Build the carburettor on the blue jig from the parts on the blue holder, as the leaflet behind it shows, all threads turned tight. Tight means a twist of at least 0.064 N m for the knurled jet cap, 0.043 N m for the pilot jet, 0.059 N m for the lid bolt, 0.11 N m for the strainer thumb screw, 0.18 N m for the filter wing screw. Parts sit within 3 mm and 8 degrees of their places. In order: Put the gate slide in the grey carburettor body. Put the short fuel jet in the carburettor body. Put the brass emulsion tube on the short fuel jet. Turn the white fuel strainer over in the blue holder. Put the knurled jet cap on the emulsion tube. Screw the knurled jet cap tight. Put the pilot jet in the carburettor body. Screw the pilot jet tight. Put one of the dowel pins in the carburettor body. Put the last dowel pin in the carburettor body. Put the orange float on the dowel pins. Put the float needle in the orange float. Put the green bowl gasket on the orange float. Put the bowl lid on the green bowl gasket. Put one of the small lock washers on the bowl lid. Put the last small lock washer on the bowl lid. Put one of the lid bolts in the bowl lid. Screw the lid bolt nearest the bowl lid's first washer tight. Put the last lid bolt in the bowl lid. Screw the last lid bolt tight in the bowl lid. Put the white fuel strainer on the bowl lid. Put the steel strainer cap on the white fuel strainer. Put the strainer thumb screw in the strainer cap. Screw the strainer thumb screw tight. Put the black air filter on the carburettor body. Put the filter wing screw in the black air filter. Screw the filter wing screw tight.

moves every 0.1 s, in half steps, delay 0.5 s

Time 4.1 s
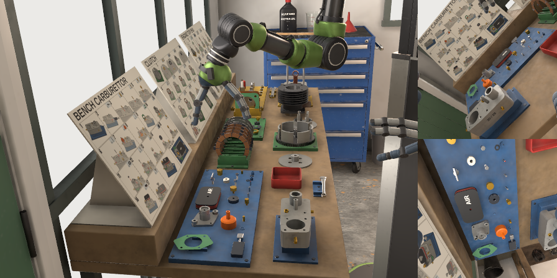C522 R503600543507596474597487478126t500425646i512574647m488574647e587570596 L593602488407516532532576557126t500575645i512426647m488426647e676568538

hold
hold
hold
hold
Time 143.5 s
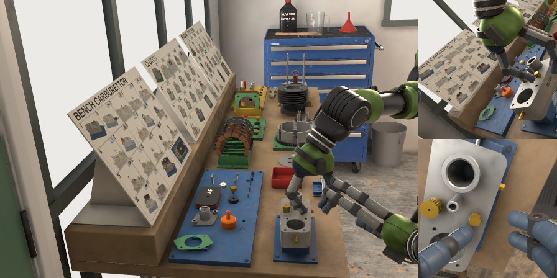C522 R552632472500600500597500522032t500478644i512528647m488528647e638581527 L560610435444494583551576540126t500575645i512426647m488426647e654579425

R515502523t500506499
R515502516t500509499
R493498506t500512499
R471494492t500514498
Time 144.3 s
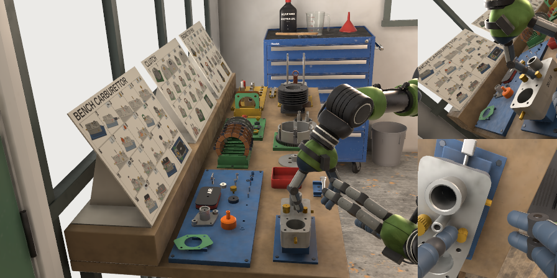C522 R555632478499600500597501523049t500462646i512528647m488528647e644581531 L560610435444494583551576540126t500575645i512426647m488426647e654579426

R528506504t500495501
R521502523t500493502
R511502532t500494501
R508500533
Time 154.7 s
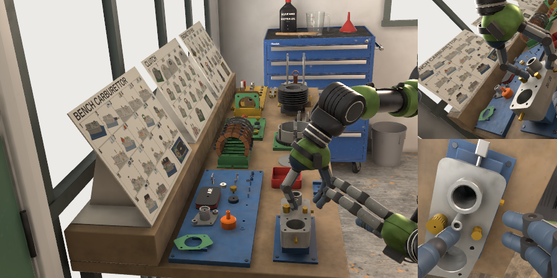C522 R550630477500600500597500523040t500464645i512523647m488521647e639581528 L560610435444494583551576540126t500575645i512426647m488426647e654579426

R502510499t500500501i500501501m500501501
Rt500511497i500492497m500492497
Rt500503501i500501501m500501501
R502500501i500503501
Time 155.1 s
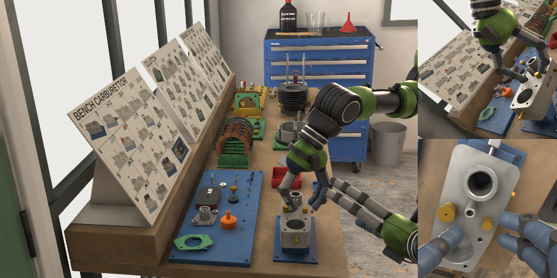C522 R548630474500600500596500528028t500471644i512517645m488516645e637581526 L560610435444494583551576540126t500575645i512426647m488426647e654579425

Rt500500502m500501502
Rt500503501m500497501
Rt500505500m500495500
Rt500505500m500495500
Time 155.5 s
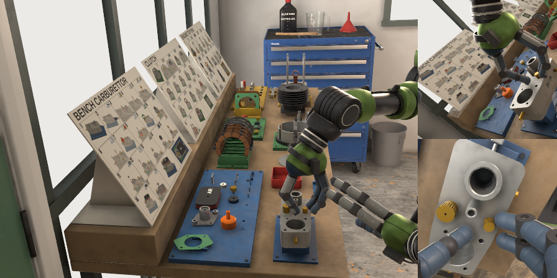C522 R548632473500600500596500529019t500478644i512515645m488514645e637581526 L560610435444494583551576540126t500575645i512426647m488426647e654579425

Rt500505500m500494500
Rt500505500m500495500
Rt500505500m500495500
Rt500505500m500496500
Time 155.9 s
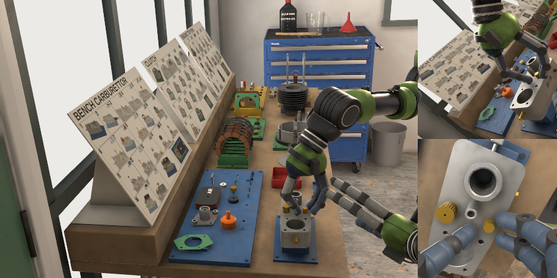C522 R548632473500600500596500529017t500481645i512517646m488514647e637581526 L560610435444494583551576540126t500575645i512426647m488426647e654579425

Rt500505500
Rt500503499i500498500m500497499
R502500501500502500500t500510495i500492498m500493496
R502500501500514500500t500517490i500486495m500487493
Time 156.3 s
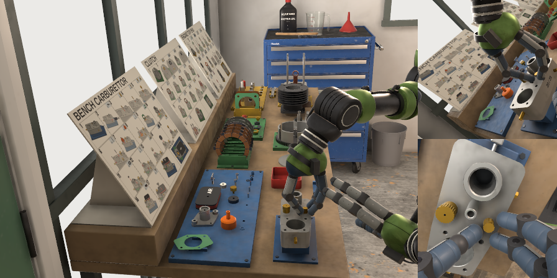C522 R548632473500600500596500529009t500487646i512518646m488508647e637581526 L560610435444494583551576540126t500575645i512426647m488426647e654579425

R502500501500526500500t500521487i500484493m500485491
R502498501500536500500i500487494m500487493
R502496501501540502500i500486495m500488494
R504496501501542502500t500519490
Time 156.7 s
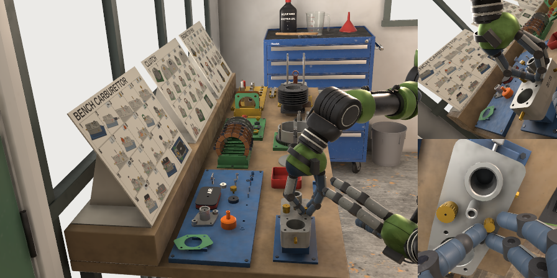C522 R548632473500600500596500529003t500491646i512517646m488504647e637581526 L560610435444494583551576540126t500575645i512426647m488426647e654579425

R502496501501542502500
R502496501500542500500
R502498501500540500500t500520489i500487494
R502498501500530500500
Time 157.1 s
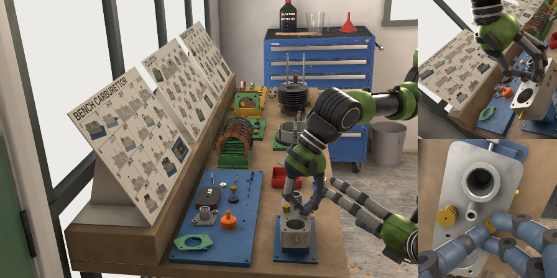C522 R547633473500600500598500519000t500494644i512512645m488499644e636581525 L560610435444494583551576540126t500575645i512426647m488426647e654579426

hold
hold
hold
hold
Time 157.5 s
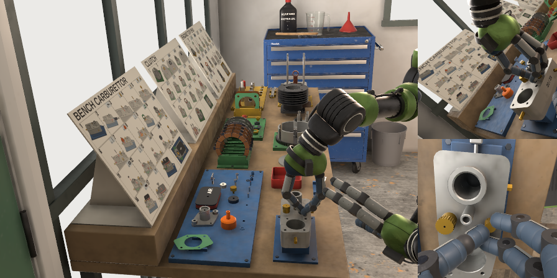C522 R547632473500600500600500497000t500494644i512512645m488498644e635581524 L560610435444494583551576540126t500575645i512426647m488426647e654579426

R502498501
hold
hold
hold
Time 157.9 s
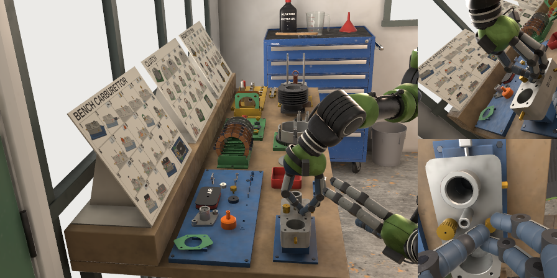C522 R547633474500600500599500485000t500494644i512512645m488498644e633581523 L560610435444494583551576540126t500575645i512426647m488426647e654579426

hold
Rt500511495i500492497m500493497
Rt500501500i500499500m500499500
Rt500498500i500501500m500502500
Rt500497500i500503500m500503500
Rt500496499i500504500m500504499
Rt500492500i500508501m500512501
Rt500491501i500508501m500515502
Rt500494501i500504501
Ri500499500m500508501
Ri500497500
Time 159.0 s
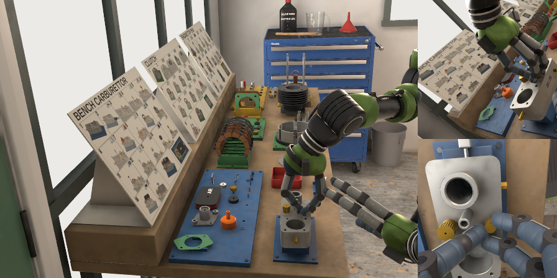C522 R547632474500600500599500484000t500491645i512513645m488500644e633581523 L560610435444494583551576540126t500575645i512426647m488426647e654579426

R502496499t500499500
R504488501
R504482501
R504480501m500501500
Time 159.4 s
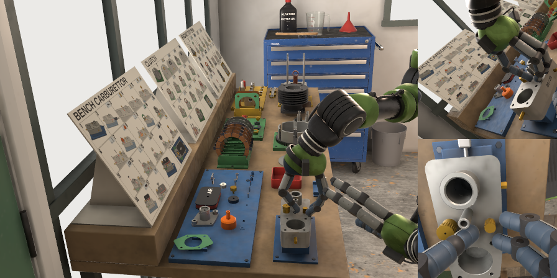C522 R547632474500600500599500484017t500483645i512521646m488513646e633581523 L560610435444494583551576540126t500575645i512426647m488426647e654579425

R504482501500494500500
R504488499500482500500
R504496501500470500500
R504500501500462500500
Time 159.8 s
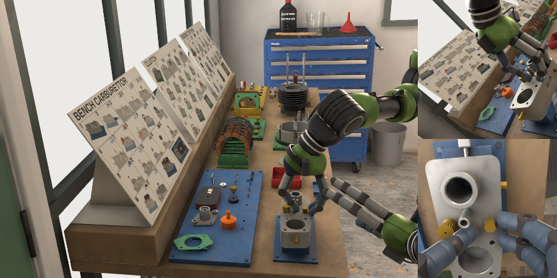C522 R547632474500600500599500484018t500482645i512518646m488517646e633581523 L560610435444494583551576540126t500575645i512426647m488426647e654579425

R502502501500460500500
R502502501500458500500
R502502499500458500500
R504502499498458501500
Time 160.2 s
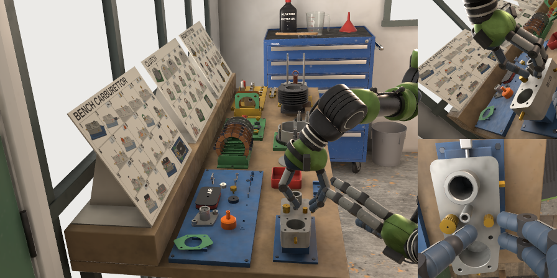C522 R548629474500600500599500487019t500482645i512518646m488517646e633581523 L560610435444494583551576540126t500575645i512426647m488426647e654579425

R504504499498464501500
R502508501
R502512501
R502512501
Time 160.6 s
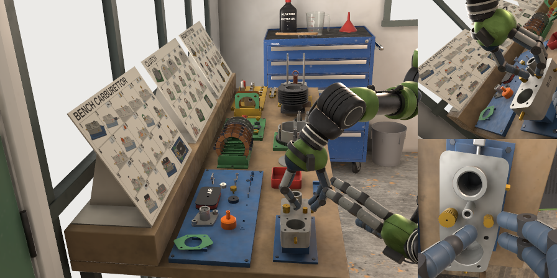C522 R548630474500600500600500507019t500482645i512518646m488517646e635581525 L560610435444494583551576540126t500575645i512426647m488426647e654579425

R502510501
hold
hold
hold
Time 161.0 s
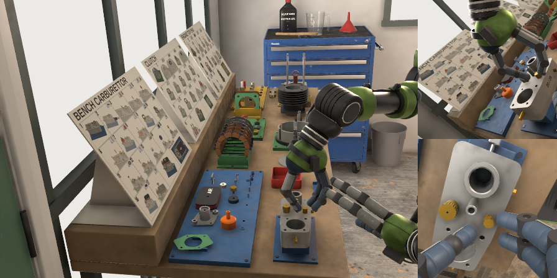C522 R548630473500600500596500527019t500482645i512518646m488517646e637581526 L560610435444494583551576540126t500575645i512426647m488426647e654579425

Rt500504500i500496500m500496500
hold
Rt500504500i500496500
Rt500504500i500496500m500496500
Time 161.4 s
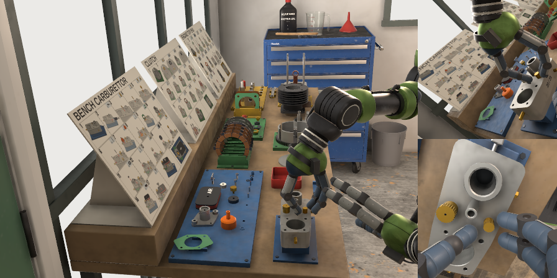C522 R548632473500600500596500529019t500482645i512518646m488517646e637581526 L560610435444494583551576540126t500575645i512426647m488426647e654579425

Rt500504500i500496500m500496500
Rt500504500i500496500
Rt500504500i500495500m500496500
Rt500504500i500501500m500496500
Rt500499500m500496500
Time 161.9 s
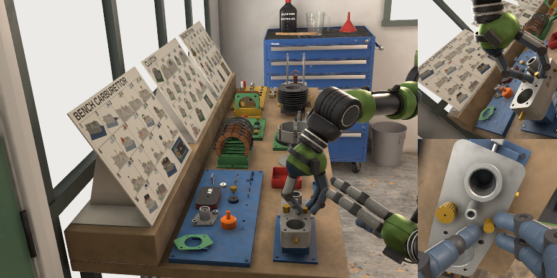C522 R548632474500600500596500529012t500485645i512514646m488514646e637581526 L560610435444494583551576540126t500575645i512426647m488426647e654579425

Rt500499500m500496500
Rt500503499i500497499m500499500
Rt500513495i500490497m500493497
Rt500518492i500486495m500490495
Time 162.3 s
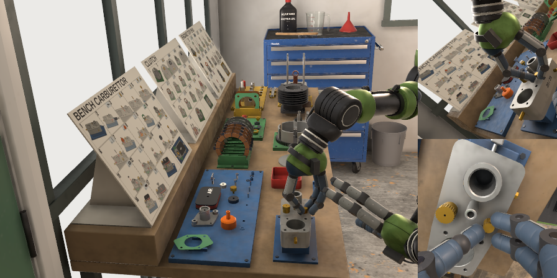C522 R548632474500600500596500529005t500489645i512512647m488510646e637581526 L560610435444494583551576540126t500575645i512426647m488426647e654579425

Rt500512494i500489496m500493496
R504498501500504500500t500513493i500488495m500495497
R504498501500516500500t500514492i500486494m500495497
R502498501500528500500t500517491i500484493m500493497
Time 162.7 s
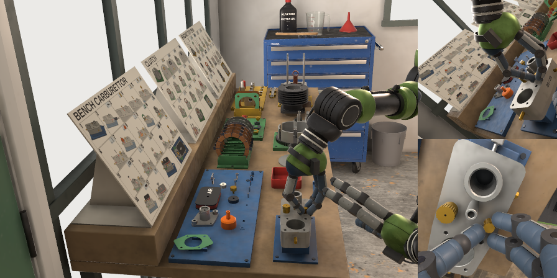C522 R548632474500600500596500529002t500490645i512512647m488506646e637581526 L560610435444494583551576540126t500575645i512426647m488426647e654579425

R502498501500538500500t500519490i500482492m500492496
R502498501500542500500t500519489m500491495
R502498499500542500500t500520489
R502498501500542500500i500482492
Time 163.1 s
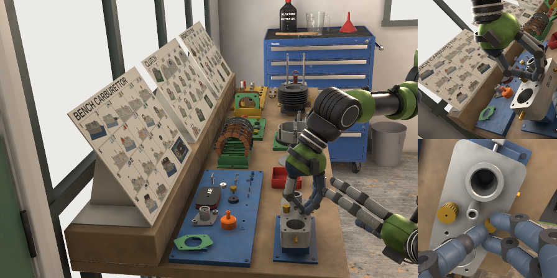C522 R548632473500600500596500528000t500492644i512511647m488501643e637581526 L560610435444494583551576540126t500575645i512426647m488426647e654579425

R502498501500542500500
R502498501501538502500
hold
hold
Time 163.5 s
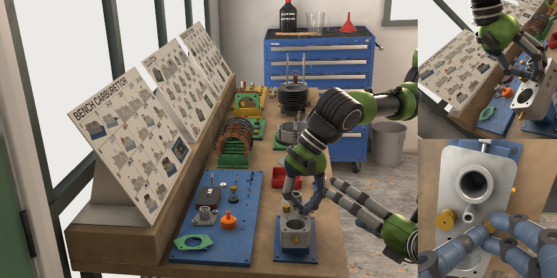C522 R548632474500600500600500509000t500493644i512511646m488499643e636581525 L560610435444494583551576540126t500575645i512426647m488426647e654579426

R504498499500506500500
hold
hold
hold
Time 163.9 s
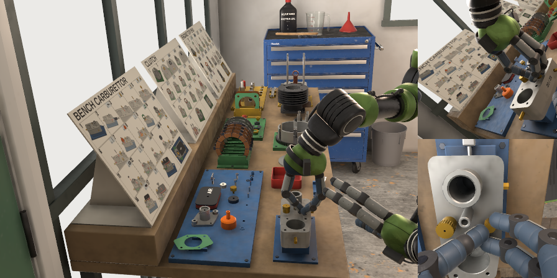C522 R547632474500600500599500488000t500493644i512511646m488499642e634581524 L560610435444494583551576540126t500575645i512426647m488426647e654579426

R502498501
hold
hold
hold
hold
